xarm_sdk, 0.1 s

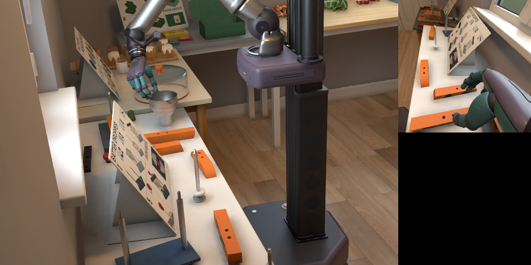R 485 -13 960, -36 20 -91, 48 88 0, 52, tips 15 13 124, 23 80 126, 6 80 125, -10 40 66, -22 39 60. Base. Camera 580 1911 1668, -12 -90 -42, -98 17 -8
arm.set_servo_cartesian([484.9, -13.1, 959.6, -179.9, -24.0, 151.1])
arm.set_gripper_position(460)
arm.move_thumb(14.9, 13.3, 124.2)
arm.move_index(23.5, 80.3, 125.6)
arm.move_middle(6.4, 80.2, 125.1)
arm.move_ring(-9.9, 40.2, 66.2)
arm.move_little(-21.5, 38.7, 59.7)
base.move(0.0, 0.0, 0.0)

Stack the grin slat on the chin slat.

arm.set_servo_cartesian([471.5, -6.6, 904.9, -180.0, -24.6, 168.1])
arm.set_gripper_position(462)
arm.move_thumb(15.0, 13.1, 124.2)
arm.move_index(23.5, 80.5, 125.6)
arm.move_middle(6.7, 79.9, 125.1)
arm.move_ring(-9.9, 40.2, 65.6)
arm.move_little(-21.3, 38.6, 59.7)
base.move(0.0, 0.2, 0.0)
